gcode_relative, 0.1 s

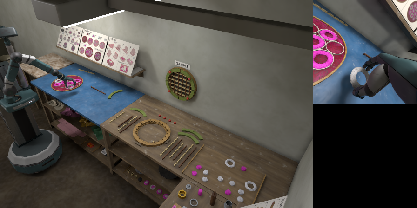R 216 523 100, 0 0 -100, 31 95 0, 66, tips 15 7 124, 24 88 126, 7 88 125. Base. Camera 2317 -468 1393, -53 61 -59, 76 65 -1

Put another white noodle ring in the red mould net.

G91 G1 X-1.0 Y0.2 Z-0.3 A0.0 B0.1 C0.1 S51.1
